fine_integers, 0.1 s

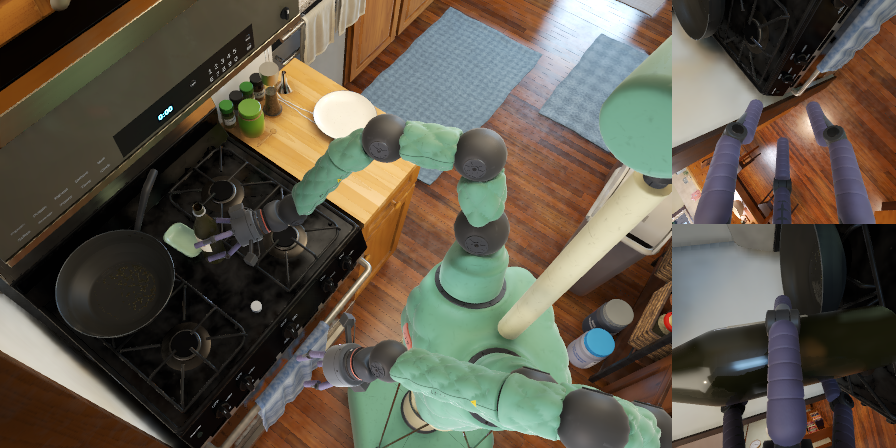R 662 -319 215, 96 17 -23, -13 -48 -87, 79. L 428 36 274, 58 -21 -79, -80 -35 -49, 51. Camera 454 335 1485, -9 -47 -88, -99 13 3
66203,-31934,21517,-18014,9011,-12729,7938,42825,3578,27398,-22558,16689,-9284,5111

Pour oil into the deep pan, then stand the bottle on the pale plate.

61504,-37979,21118,-17962,9904,-13966,6988,42822,3592,27397,-22555,16684,-9284,5111
